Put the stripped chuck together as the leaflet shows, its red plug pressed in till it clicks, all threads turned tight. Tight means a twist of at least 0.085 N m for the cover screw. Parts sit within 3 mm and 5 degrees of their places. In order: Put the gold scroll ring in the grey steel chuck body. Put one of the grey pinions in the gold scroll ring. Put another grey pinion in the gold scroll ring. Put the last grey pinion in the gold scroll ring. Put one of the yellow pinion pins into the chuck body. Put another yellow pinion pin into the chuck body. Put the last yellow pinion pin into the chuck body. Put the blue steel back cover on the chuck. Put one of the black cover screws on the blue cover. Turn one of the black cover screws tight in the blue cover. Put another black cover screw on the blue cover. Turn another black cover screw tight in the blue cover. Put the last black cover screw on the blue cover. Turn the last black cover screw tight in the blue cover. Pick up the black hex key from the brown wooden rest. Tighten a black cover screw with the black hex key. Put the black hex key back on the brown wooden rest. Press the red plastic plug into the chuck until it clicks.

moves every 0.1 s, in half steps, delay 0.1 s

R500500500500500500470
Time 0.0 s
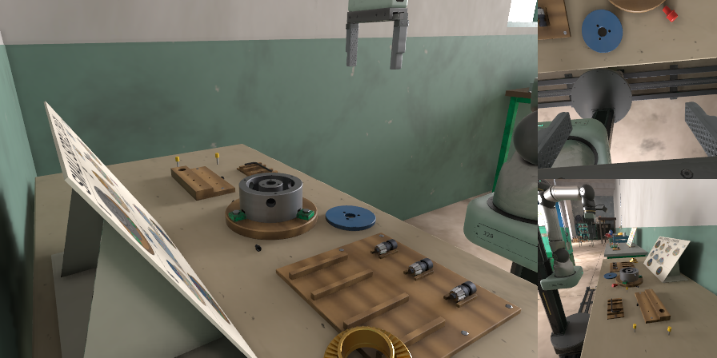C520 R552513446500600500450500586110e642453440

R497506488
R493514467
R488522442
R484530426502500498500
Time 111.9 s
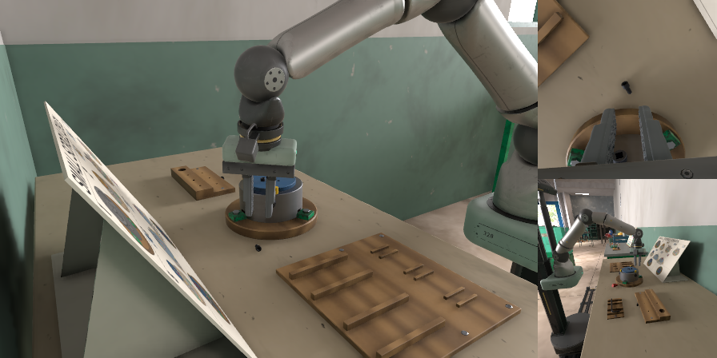C520 R496569396495599514400495501022e575481426

R499540494502462496500e483516508
R500532498500482498500
hold
R500502500500500500500
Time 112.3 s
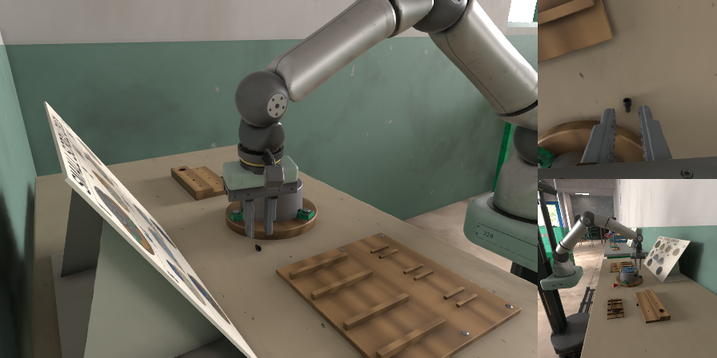C520 R495577394495599514405500468022e571485427

hold
hold
R500516498500504500500
R500534498500506500500
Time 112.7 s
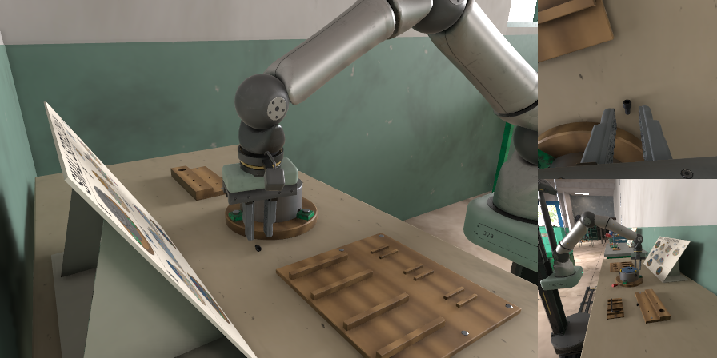C520 R495577394495599514405500468022e571485427

R500540500
R500530502500502500500
R500516502
R500506500
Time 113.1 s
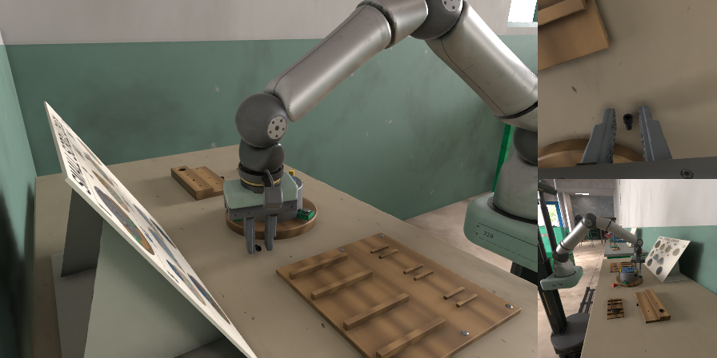C520 R495585394495599515404500471022e569488426

R500500500
hold
R500500500500500500478
hold
hold
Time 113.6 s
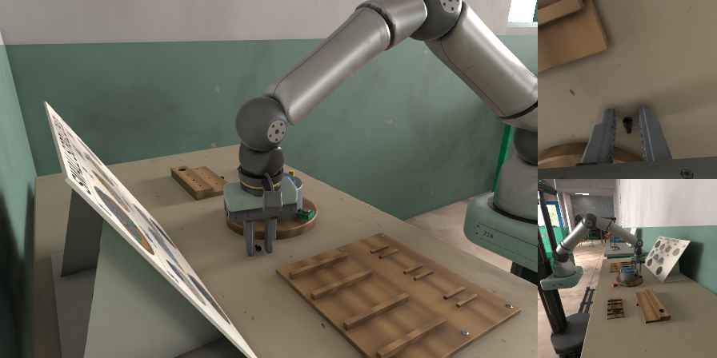C520 R495585394495599515404500471022e569488426

hold
R500496500
R500478502500502502500
R500456504499506506500
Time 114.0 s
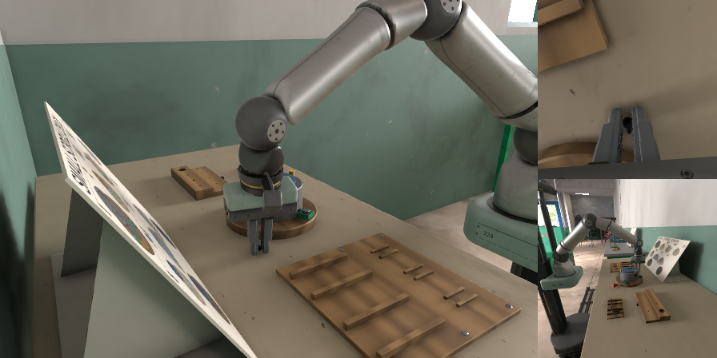C520 R495584394495599515404500471009e569488426

R501440512496520516500
R500434522491536529500
R501428532484552543500
R503426545477562550500
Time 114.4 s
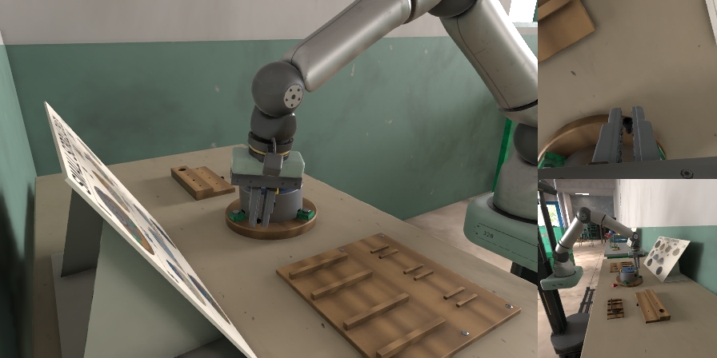C520 R495571398481597512402482492009e577479428

R505430553468566553500
R506438559462564552500
R508454557461556548500
R509466553461546542500
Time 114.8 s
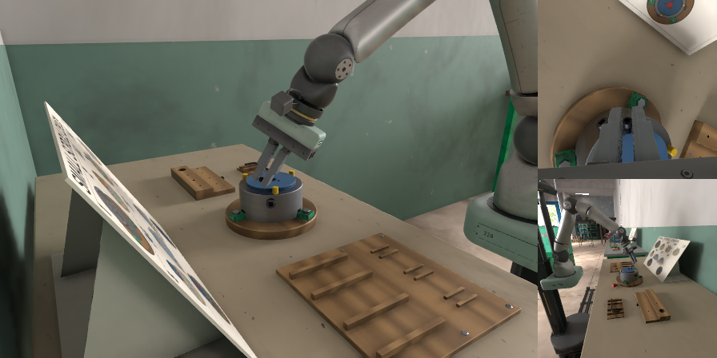C520 R496557410448585506425452545009e599463430

R505474545466538535500
R503484532473526523500
R502494518480518516500
R502498516485514512500
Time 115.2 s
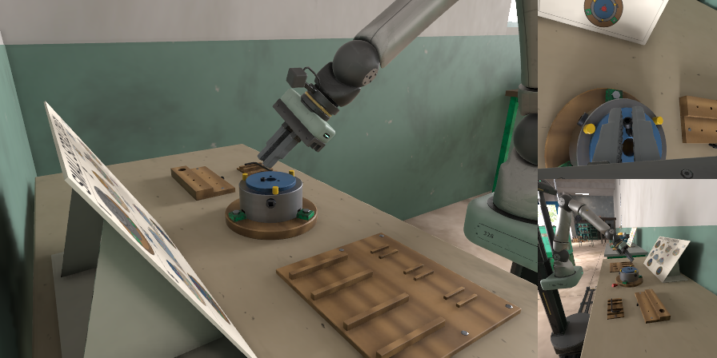C520 R497552419431572502451451572009e611458429

R503500514485512512500
R502500516485512512500
R503496514485512512500
R502492518485512512500
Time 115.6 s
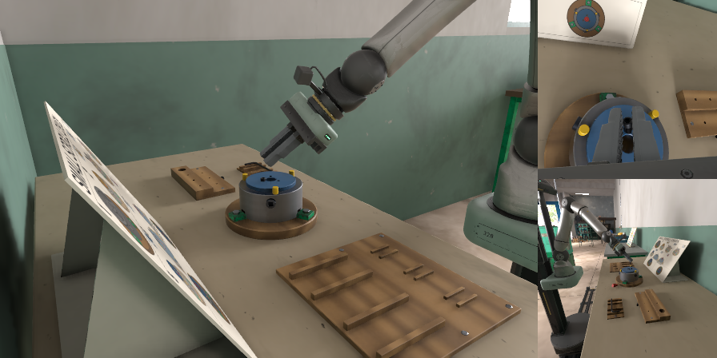C520 R498552421425566500462457582009e614459420

R500494520482514514500
R503502528465522525500
R504506537446530537500
R504510539446526539500
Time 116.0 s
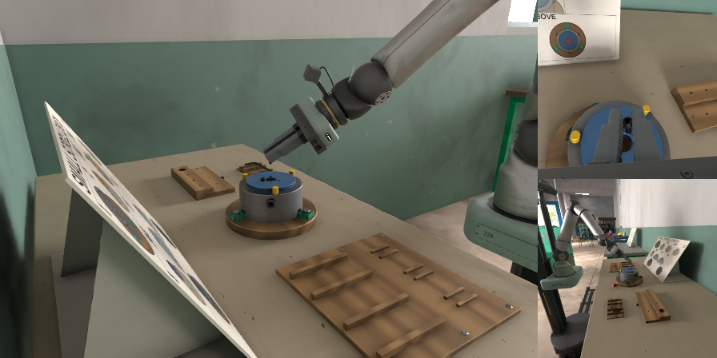C520 R499552427415553498481473594009e615461410

R503520532455518531500e449532469
R502528518472510519500
R501530506487504507500
R502520500496502502500
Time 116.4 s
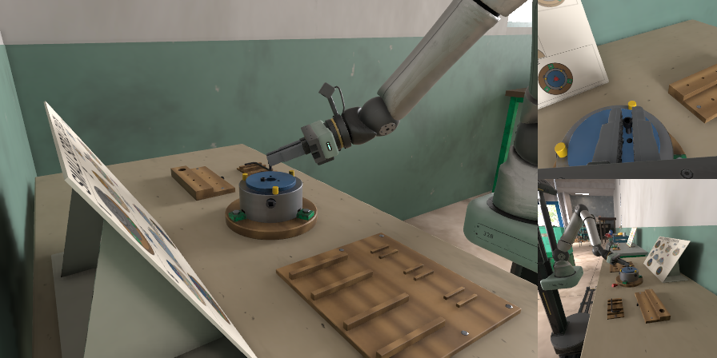C520 R500556432406535496495499600009e606468402

hold
hold
hold
R498502500
R498506500
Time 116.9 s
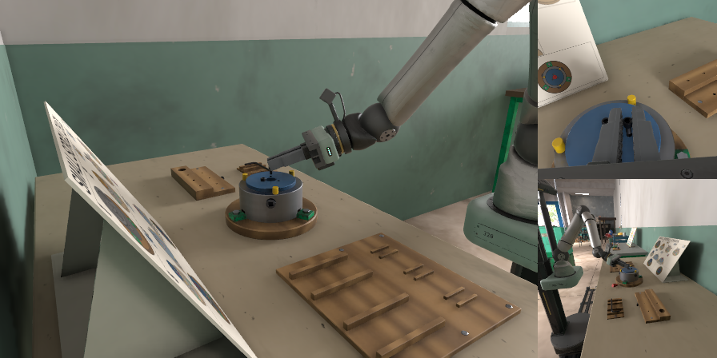C520 R500558432406534496496500600009e604470400

R498510500
R500512500
R500512500
R500512500
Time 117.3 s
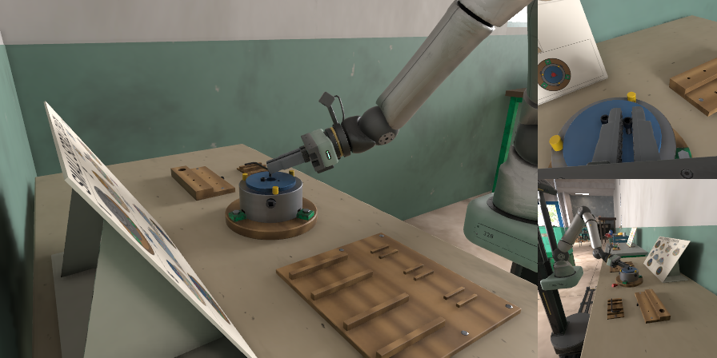C520 R499560432406534496496500600009e602471399

hold
R500502500
hold
hold
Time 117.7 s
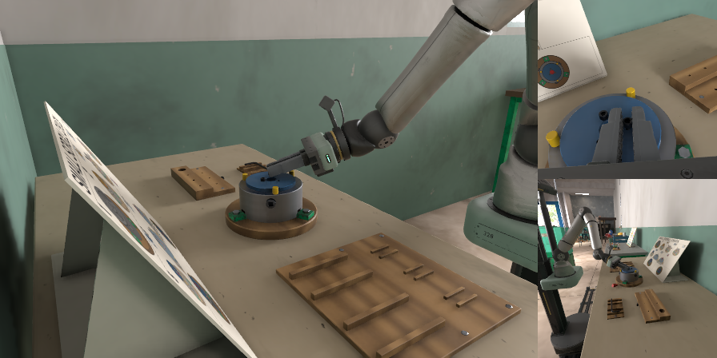C520 R499561433406534496496500600009e601472399

R500502500500500500510
R500502500500500500507
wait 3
R500498500
R500492500502500498500
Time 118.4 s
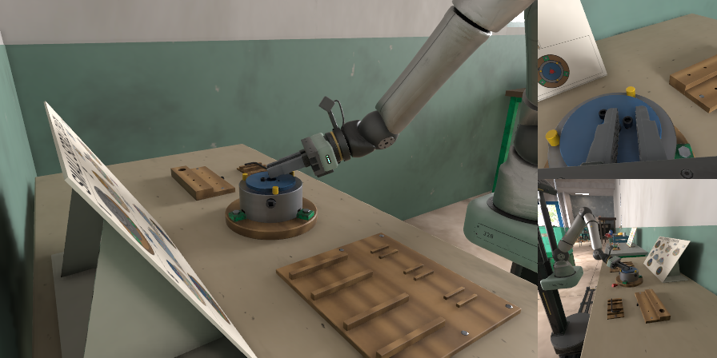C520 R500562432406534496496500600016e600472398

R500482500505502494500
R500480504514510483500
R501486506525516470500
R501494506528518459500
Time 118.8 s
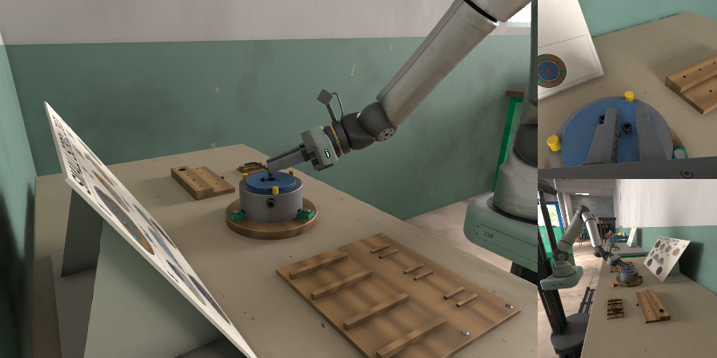C520 R499559433408540501499495600016e606469400

R503498506529516449500
R505500507528506445500
R506502505523492448500
R506500505519482454500
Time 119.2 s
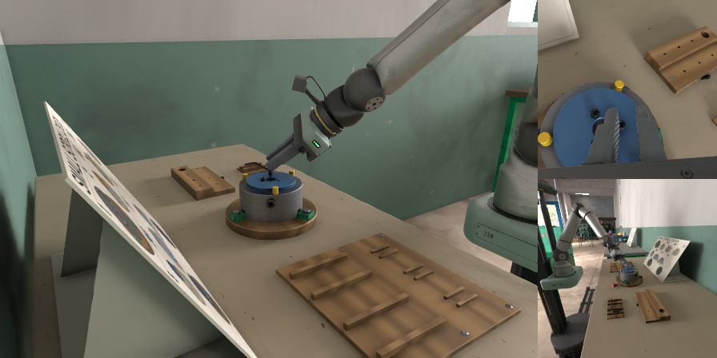C520 R500558434429567521502472596016e612464405

R506498501519472456500
R506498499519460454500
R504500496517452453500
R504502496513442451500
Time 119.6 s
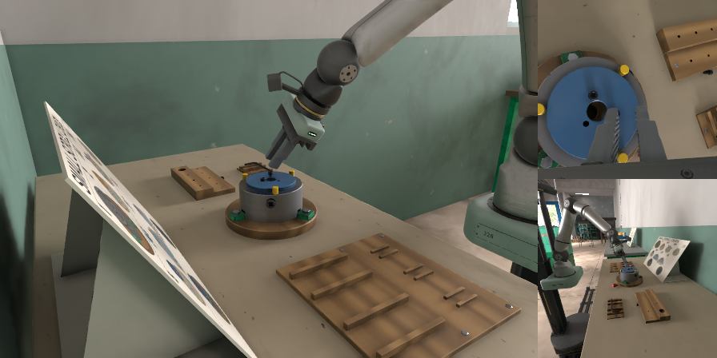C520 R501558434451585521470462587016e607461423

R505502494510430447500e453518529
R505502494506420446500
R505502492499412452500
R504500498496408461500
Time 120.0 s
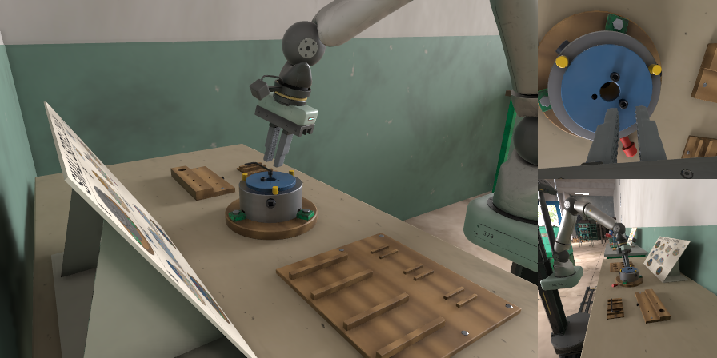C520 R502558433479597510420477555016e597464430

R502500498495406471500
R500502498498404482500
R496502500499400492500
R496502500498398498500
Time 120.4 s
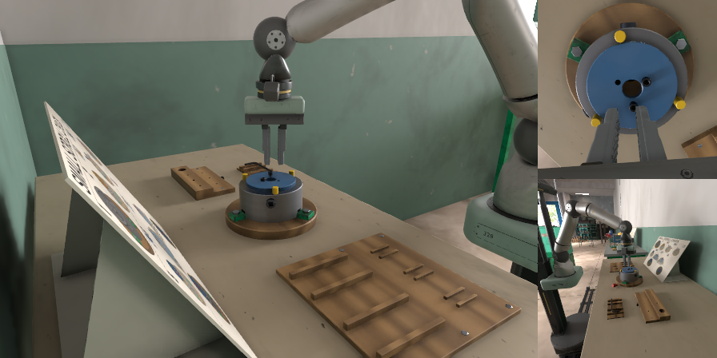C520 R502558433499600501401499488016e588469437

R496504500500400500500
R494504499500400500500
R494506499500400500500
R496508502500408500500
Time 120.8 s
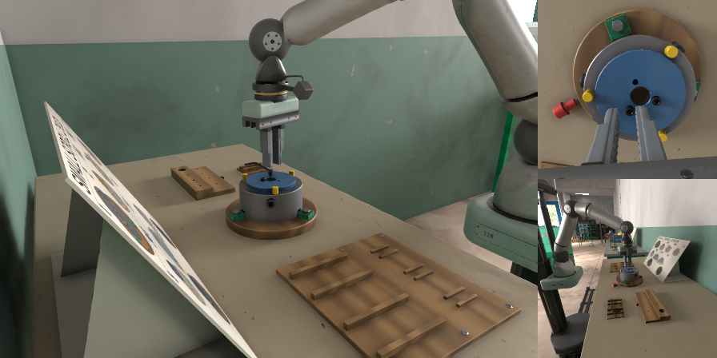C520 R501558432500600500437500422016e586470442

R498508500500422500500
R498512500500442500500
R500520500500468500500
R500522500500488500500
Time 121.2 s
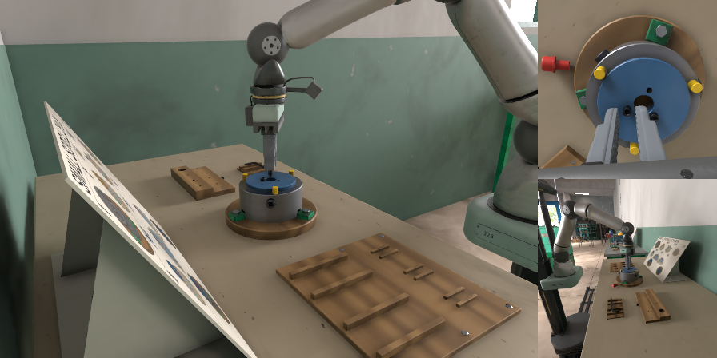C520 R501560433500600500492500400016e585472446

hold
hold
hold
R500500500500500500484
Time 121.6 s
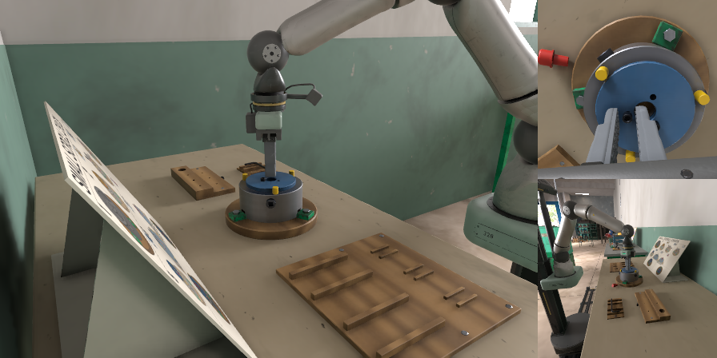C520 R501563433500600501497501400016e584472446

hold
hold
hold
R500500500500522500500
R500500500500568500500
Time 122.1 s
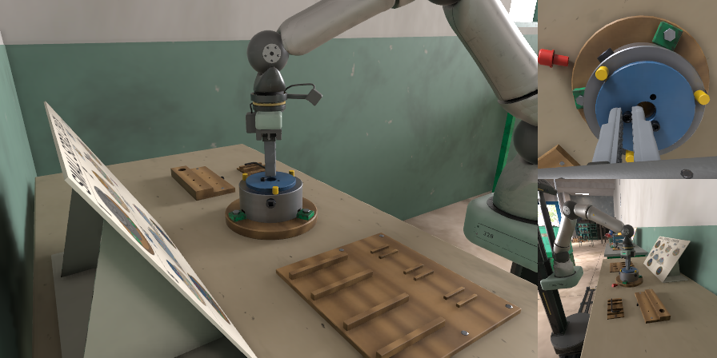C520 R501563433500600501497501400009e584472446

R500500500500602502500
R500500500500612502500
R500500500500612500500
R500500500500612500500
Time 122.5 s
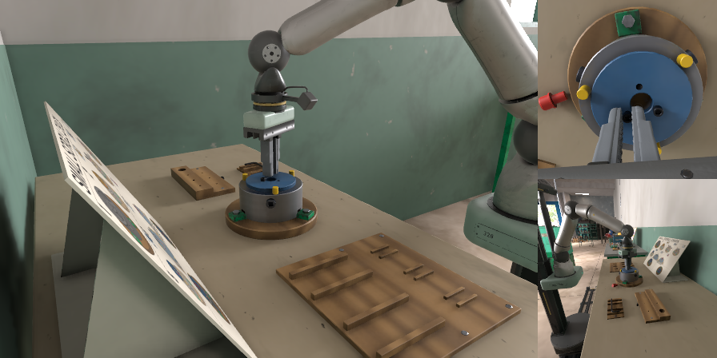C520 R501563433500600500436500424009e585472442

R500500500500614500500
R500500500500614500500
R500500500500612500500
R500500500500612500500
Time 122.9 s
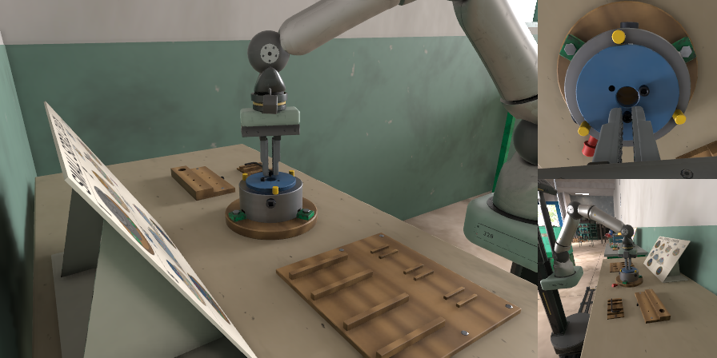C520 R501563433500600500400500500009e585471436

R500500500500614500500
R500500500500614500500
R500500500500612500500
R500500500500612500500e499504468
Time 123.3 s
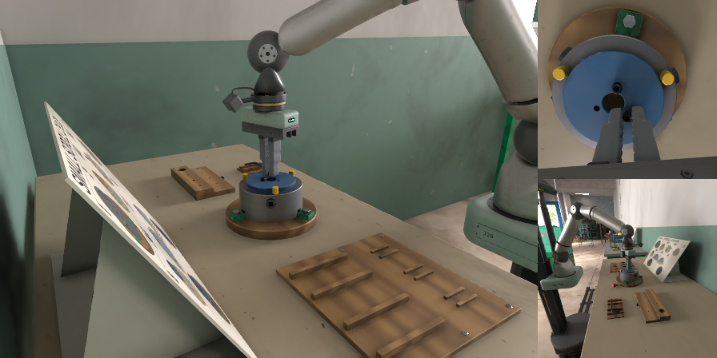C520 R501563433500600500435500576009e585472431

R500500500500614500500
R500500500500614500500
R500500500500614500500
R500500498500612500500
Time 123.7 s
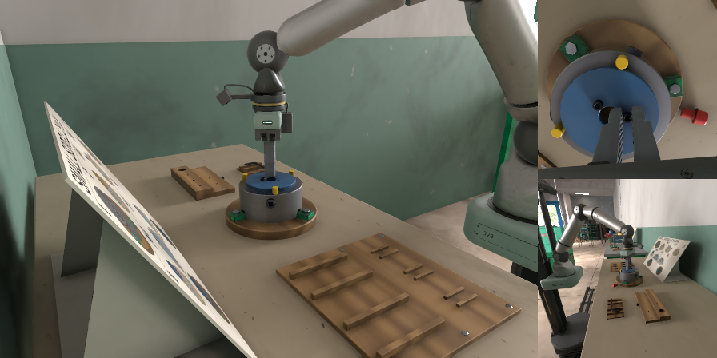C520 R501563433500600500516500599009e585473425

R500500498500612500500
R500500498500612500500
R500500500500612500500
R500500498500614500500
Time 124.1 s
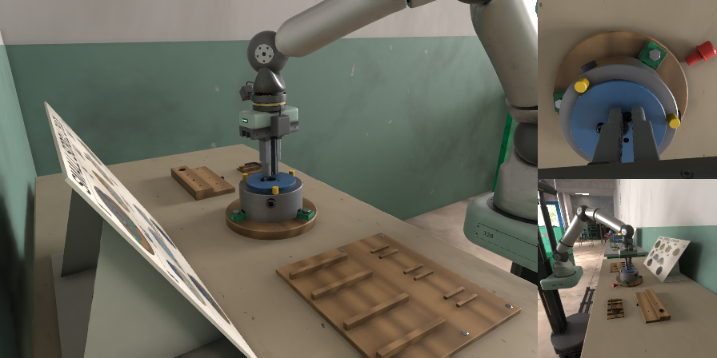C520 R501563433500600500586500552009e585474419

R500500498500614500500
R500500498500612500500
R500500498500612500500e498516462
R500500500500614500500
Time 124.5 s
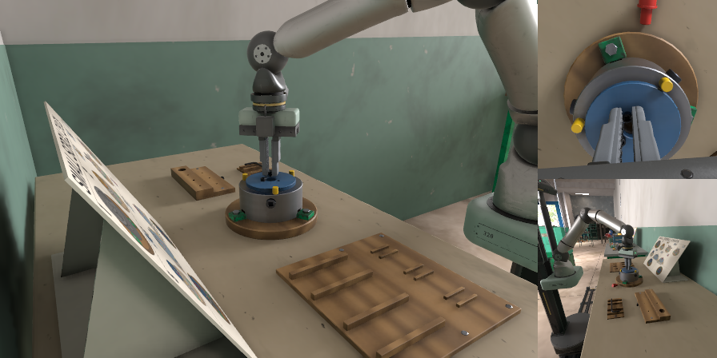C520 R501563433500600500595500468009e584477412

R500500500500614500500
R500500500500612500500
R500500500502612500500
R500500500502614500500
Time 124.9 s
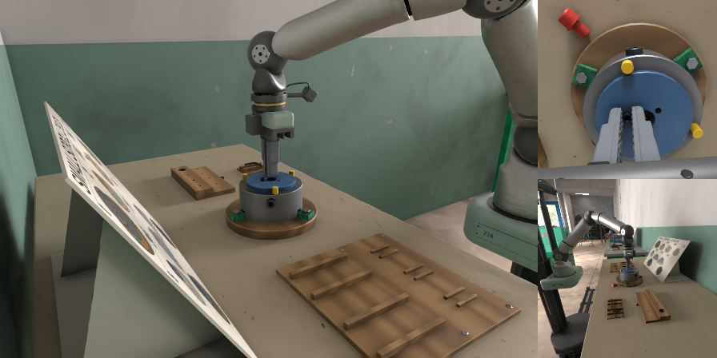C520 R501563433500600499537499407009e583481404

R500500500500592500500
R500500500500546500500
hold
hold
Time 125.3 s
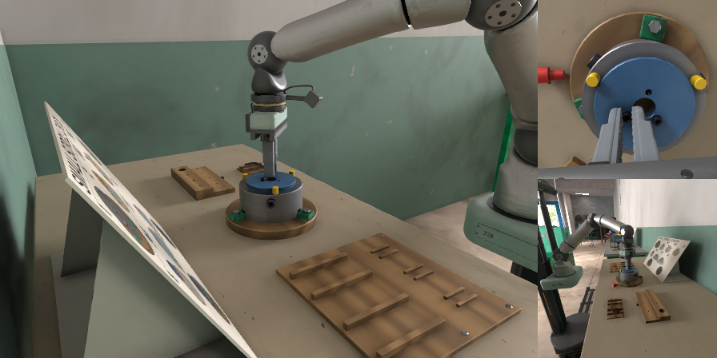C520 R501563433500600500474500403009e582485399

R500500500500500500510
R500500500500500500507
R500500500500494500500
R500500500500456500500
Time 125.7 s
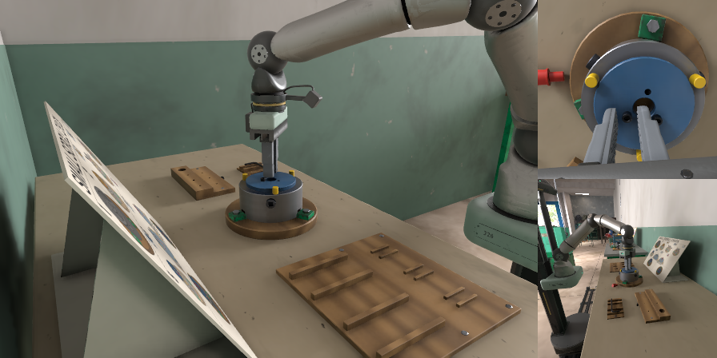C520 R501563432500600500474500404018e582485399

R500500500500412500500
R500500500500390500500
R500500500500386500500
R500500500500386500500e505484527
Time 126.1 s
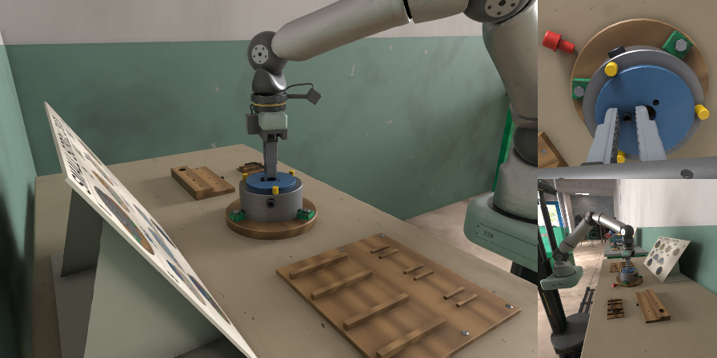C520 R501563432500600500529500404016e583481404

R500500500500386500500
R500500500500386500500
R500498502500386500500
R500500500500386500500
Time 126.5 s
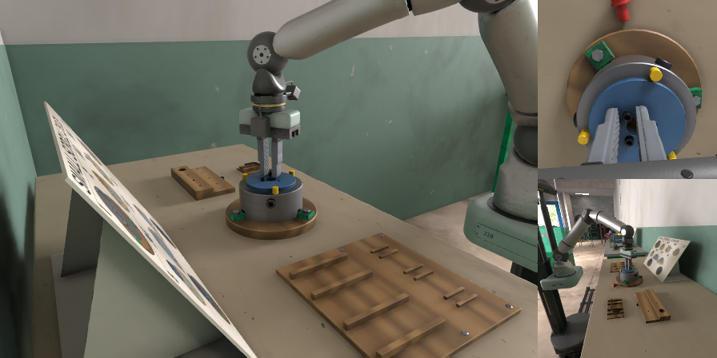C520 R501563432500600500592500461016e584477411

R500500498500388500500
R502500500500388500500
R500500500500386500500
R500500500500386498500
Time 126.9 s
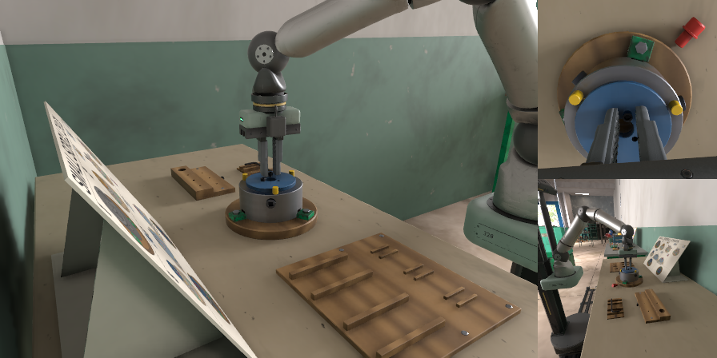C520 R501563432500600500589500545016e585474418

R500500500500386498500
R500500500500386500500
R500500500500386500500
R500500500500386500500
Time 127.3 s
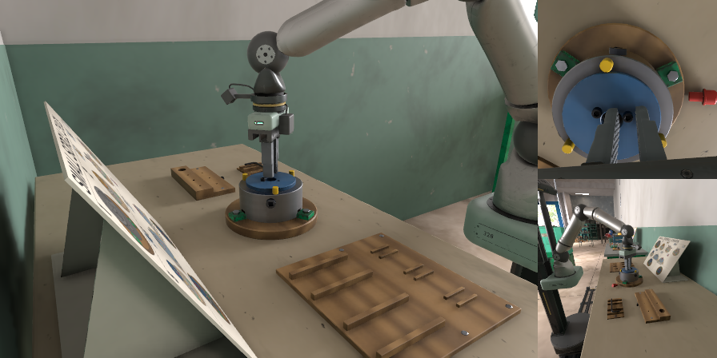C520 R501563432500600500523500597016e585473424

R500500502500386500500
R500500502500388500500
R500500500500388500500
R500500500500386500500
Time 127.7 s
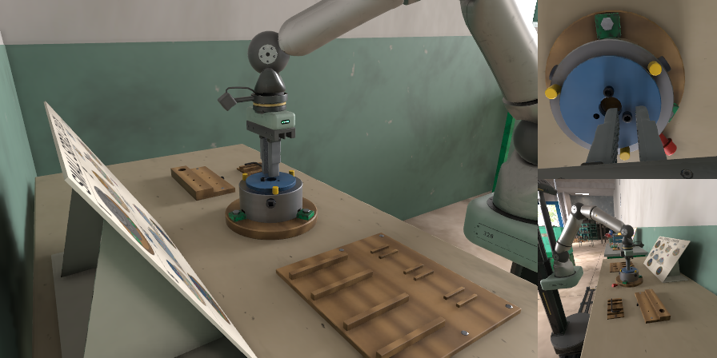C520 R501563433500600500440500580016e585472431

R502500500500386498500
R500500500500386498500e498500518
R500500500500386500500
R500500500500386500500
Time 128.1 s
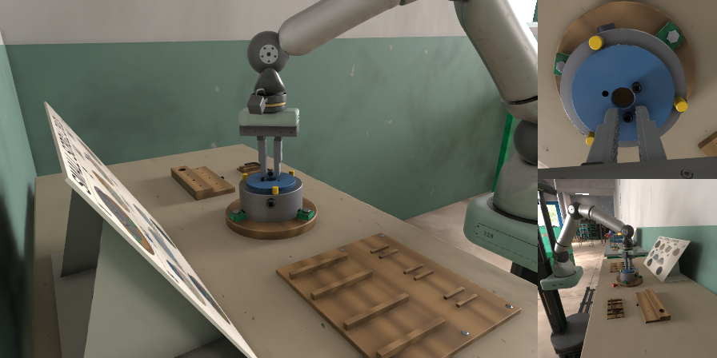C520 R501563433500600500400500506016e585472436

R500500500500386500500
R500500500500386500500
R500500500500386500500
R500500500498388500500
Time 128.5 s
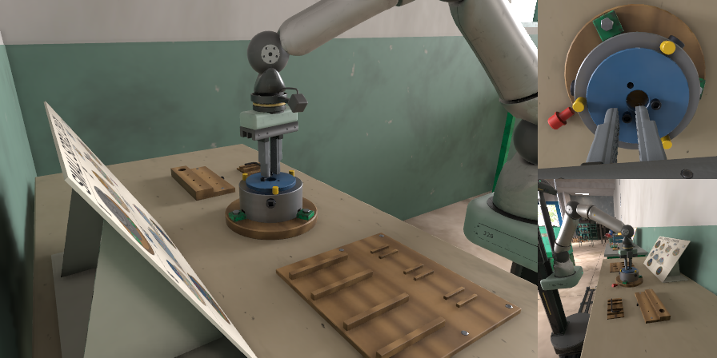C520 R501563432500600501432500427016e585472441

R500500500498392500500
R500500500500430500500
hold
R500500498500496500500
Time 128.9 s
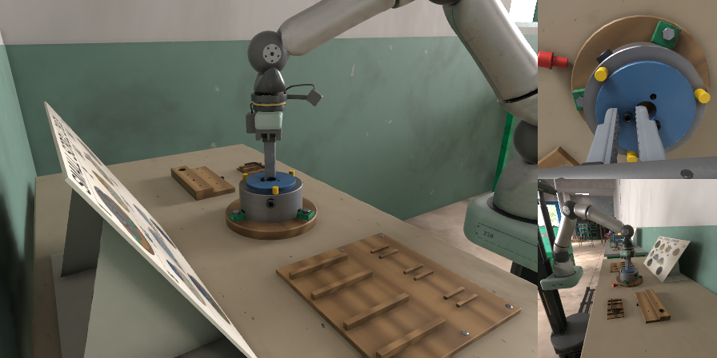C520 R501563433500600500498500400016e584472447

hold
hold
R500500500500502500484
hold
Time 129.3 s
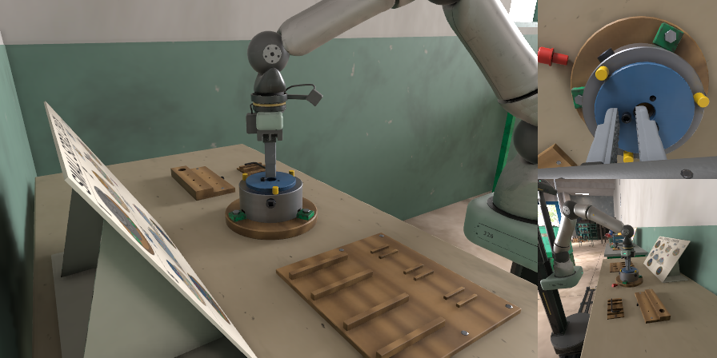C520 R501563432500600500500500400016e584472447

hold
hold
R500500500500504500500
R500500500500542500500
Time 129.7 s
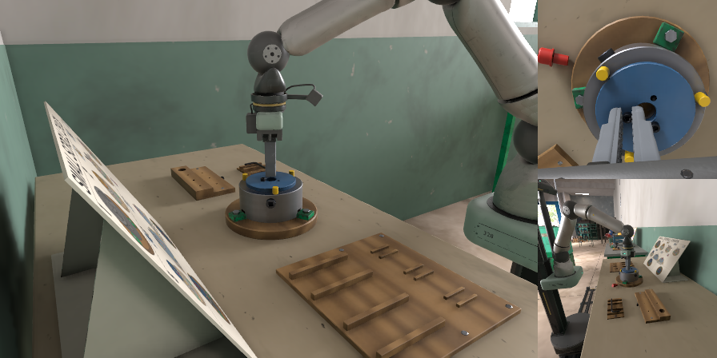C520 R501563433500600500499500400009e584472446

R500500500500588500500
R500500500500610500500
R500500500500614500500
R500500500500614500500
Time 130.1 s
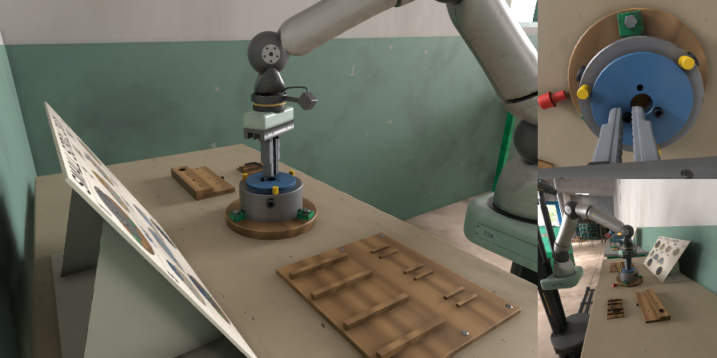C520 R501563432500600500437500422009e584472443

R500500500500612500500
R500500500500614500500
R500500500500614500500
R500500500500614500500
